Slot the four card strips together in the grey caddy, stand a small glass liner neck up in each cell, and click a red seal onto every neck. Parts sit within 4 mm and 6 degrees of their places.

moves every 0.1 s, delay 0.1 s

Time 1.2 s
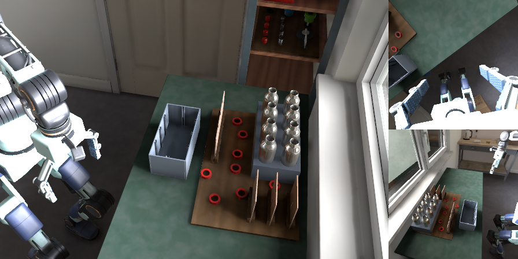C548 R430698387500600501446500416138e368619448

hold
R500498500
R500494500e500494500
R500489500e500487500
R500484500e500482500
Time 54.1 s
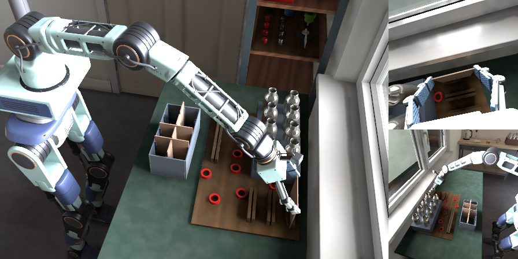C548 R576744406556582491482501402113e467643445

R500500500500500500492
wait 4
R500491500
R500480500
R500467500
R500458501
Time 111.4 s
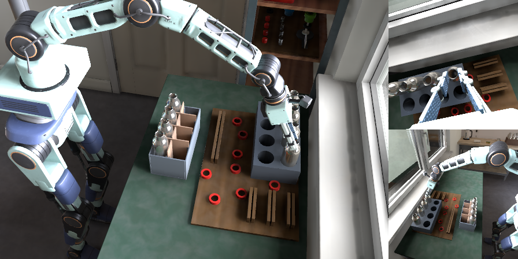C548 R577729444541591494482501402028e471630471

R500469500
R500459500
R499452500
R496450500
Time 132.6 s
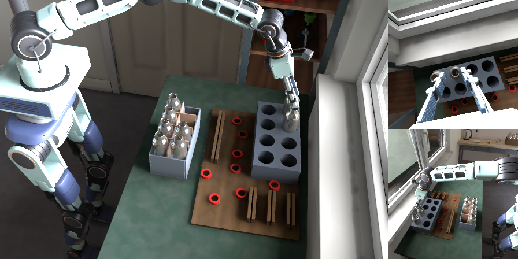C548 R583719480540591494483501401046e471636503

hold
hold
hold
hold
R501506497500501500500
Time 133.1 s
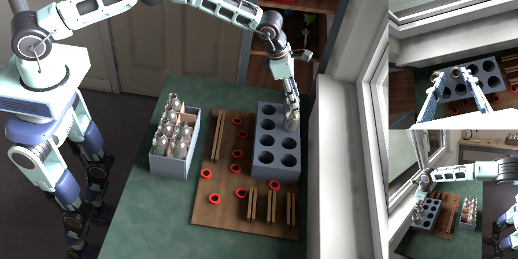C548 R583720481541591494484501401046e471636503

R501513495
R501518496500501500500
R500518499
R500513500
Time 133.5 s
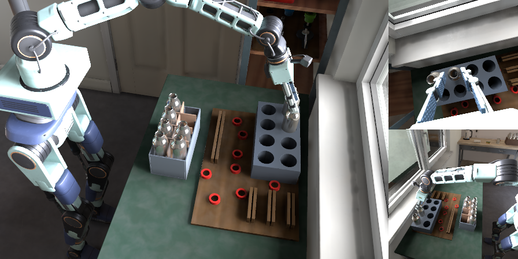C548 R584726479541591493482501402046e472640503

R500509500
R500505500
hold
hold
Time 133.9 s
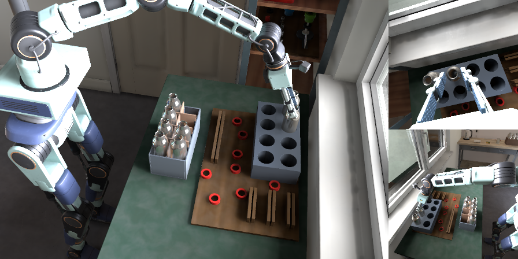C548 R584729479541591493482501402046e472641502

R500499500500500500475
hold
hold
hold
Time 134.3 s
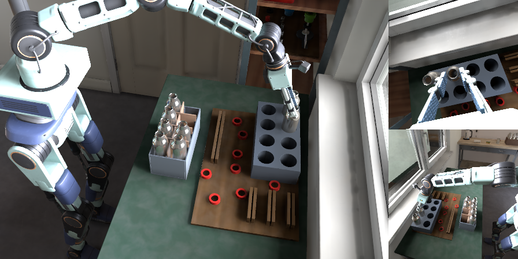C548 R584729479541591493482501402029e472641502

hold
hold
hold
R500500500500500500490
hold
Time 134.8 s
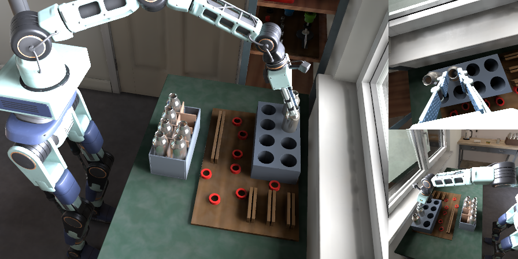C548 R584729479541591493482501402028e472641502

hold
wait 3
R500500499e500494492
Re500490486
Re501491485
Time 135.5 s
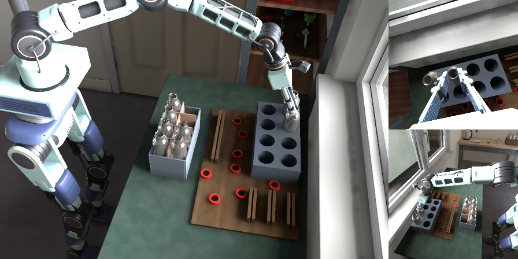C548 R584729479541591493482501402028e472640501

R500500499e500492485
Re500493485
R500500499e499493485
R500494499e499492487
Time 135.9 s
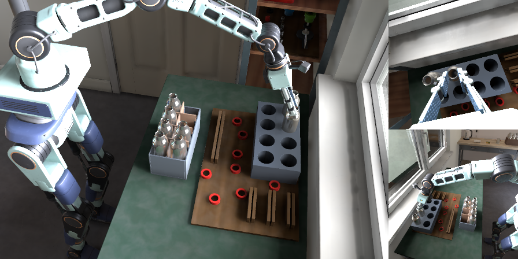C548 R584729479541591493482501402028e473636494

R500485499e498490492
R500472499
R500462500
R500455500
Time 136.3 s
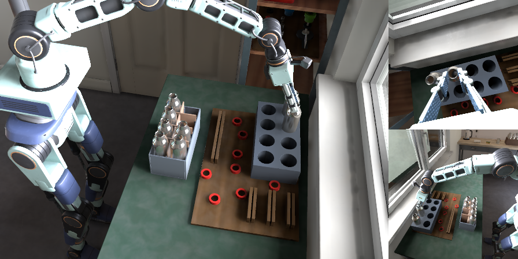C548 R584723479541591494482501402028e472632491

R498450500
R490450499
R480455499501500500500
R468463498
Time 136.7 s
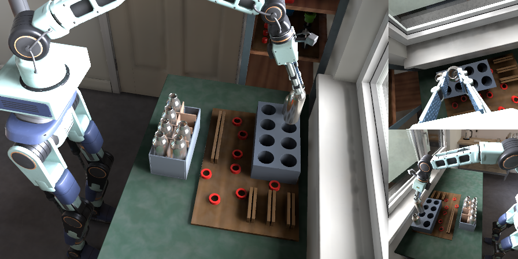C548 R581700479541591494482501402028e464617491

R459472497501500500500
R453481497502500500500
R450487496
R448493496502500501500
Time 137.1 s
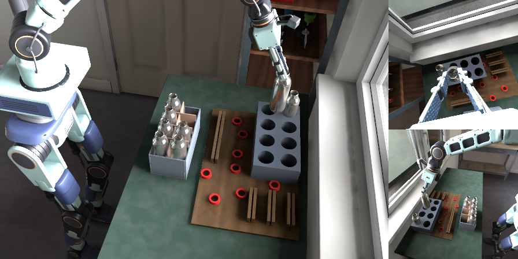C548 R562688478543590496483504402028e447596491

R448497496
R448499496502500501500
R448500496
R448501496502500501500
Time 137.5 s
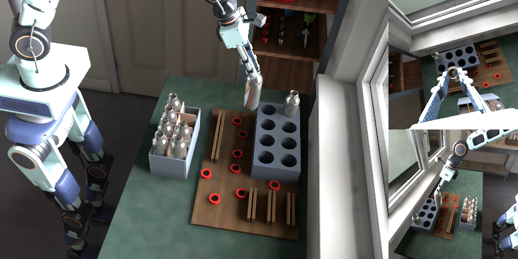C548 R539687476543590498483506402028e429583488

R448502496
R448502496502500501500
R449502496
R450504496502500501500
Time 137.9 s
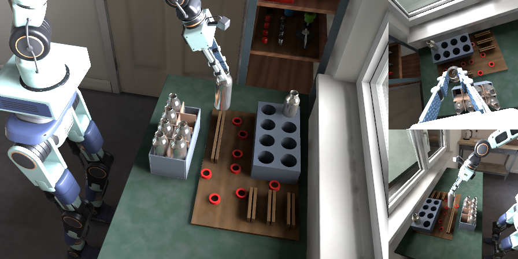C548 R516687475543590500483509402028e410575484

R452507497
R460512497501500501500
R472515498501500501500
R483515499
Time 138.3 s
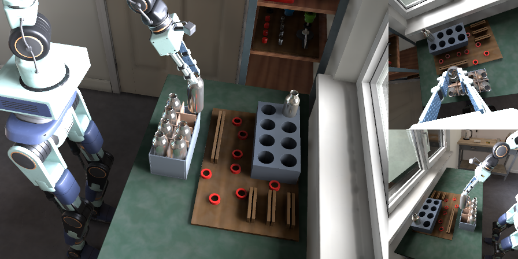C548 R498690474544590502483510402028e399573482

R492511499
R497508499
R500505500
R500503500
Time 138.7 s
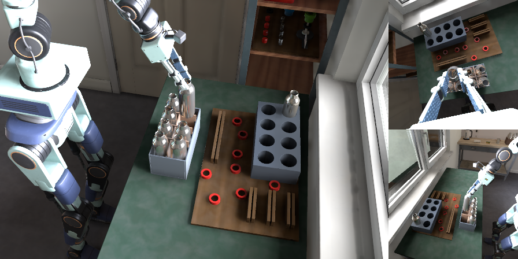C548 R494695473543590502483511402028e399573481

hold
hold
R500505500
R500510501
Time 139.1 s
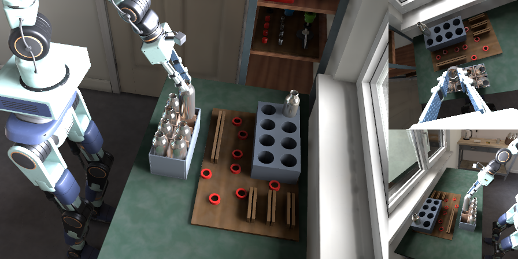C548 R494696473543590502483511402028e400573481

R500515500
R500517500
R500515500
R499511500
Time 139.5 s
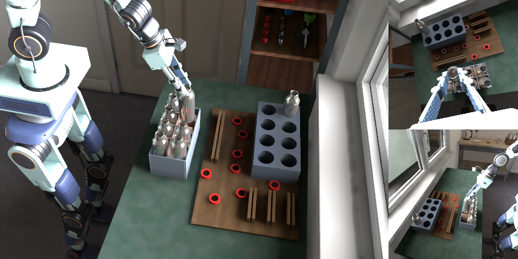C548 R493703473543590503483511402028e406574482

R499507497
R499503495
R499504498499500500500
R499507503498500500500
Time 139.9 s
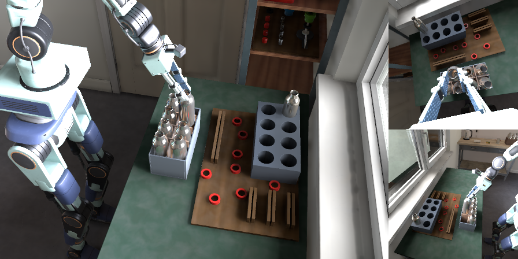C548 R493706472543590503483511402028e408575481

R499510507496500500500
R499511508496500501500
R499513508496500501500
R500516506496500501500
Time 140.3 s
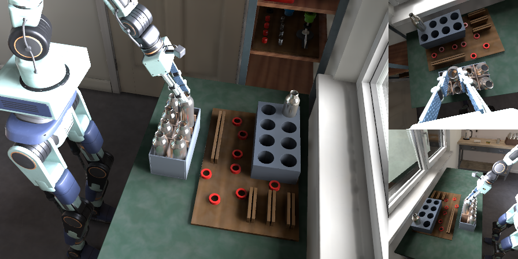C548 R493710475542591497483505402028e413576485

R502521504497500501500
R502525502498500501500
R501527500
R500526500
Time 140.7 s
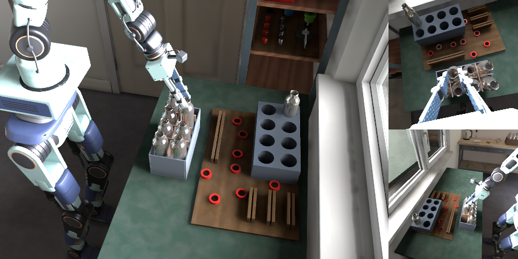C548 R493719476541591493483500401028e421579487

R500520500500500500500
R500514501
R500510501
R499506500
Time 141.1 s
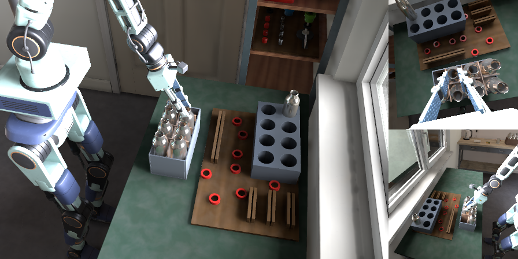C548 R493729477541591493483500401028e431584482

hold
R499501500
hold
hold
R500501500500500500513
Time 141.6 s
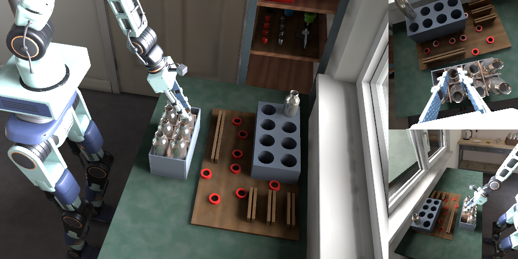C548 R493729477541591493483500401028e432584481

hold
hold
hold
R500500500
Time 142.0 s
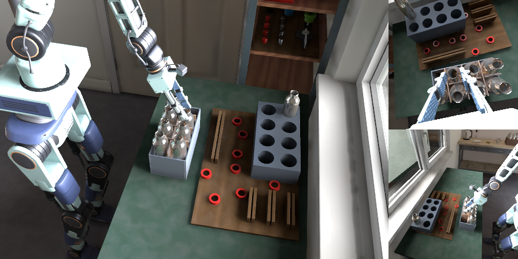C548 R493730477541591493483500401041e432584481

hold
R501495500500500500504
R502486500
R508476501
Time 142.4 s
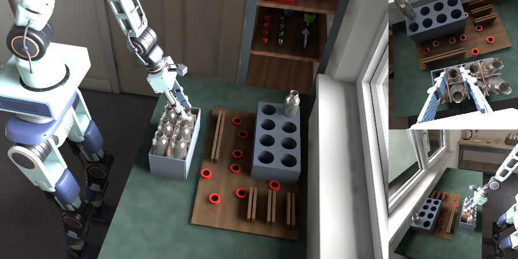C548 R493728477541591493483500401044e429583482

R517468504
R529468508500499499500
R541474511500498499500
R548482511499498499500
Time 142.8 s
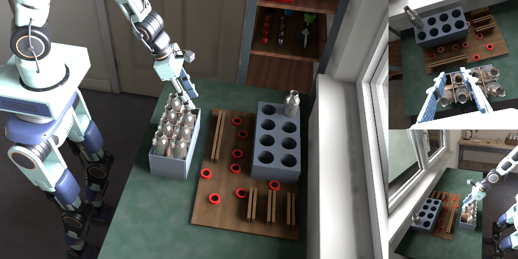C548 R503715479542591494484501401045e424581493

R552488511499498498500
R551494512500498498500e525517516
R552497512500498498500e528520515
R552500513500498498500
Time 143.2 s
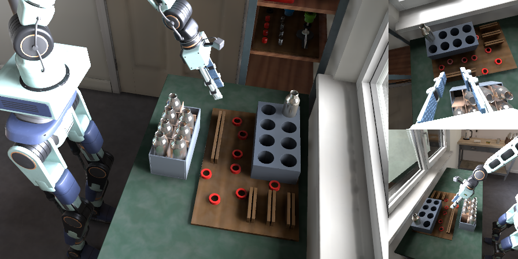C548 R523711483543590495487500401045e431586499

R553501512500498498500
R553503511500498497500
R552504512500498497500
R551503512500498498500
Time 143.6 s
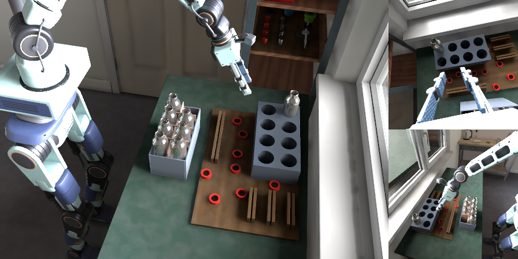C548 R546712488545589496490500401045e445597504

R552503512500497498500
R552504511500497497500
R551506511501498497500
R545508510501499497500
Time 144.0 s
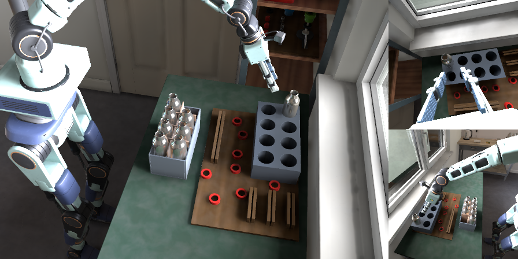C548 R572714494547588497494500400045e461617506

R536511508500499498500
R524513504500499498500
R513512501
R505508500
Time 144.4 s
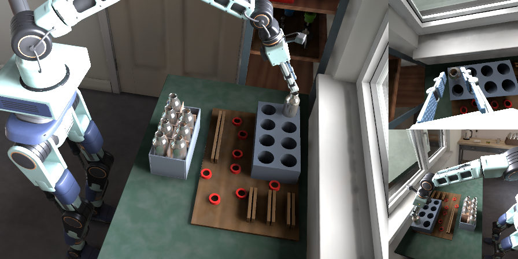C548 R585718497548588498495500400045e468629505

R502505500
R500503500
hold
R500500500
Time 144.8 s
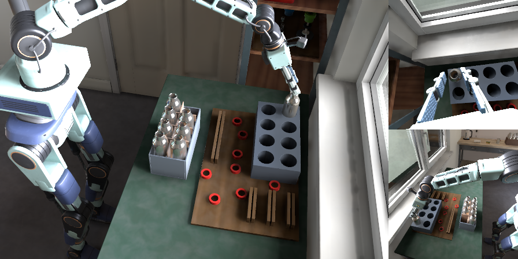C548 R586721497549587498495501400045e469631504

hold
hold
R500506500
R500512500
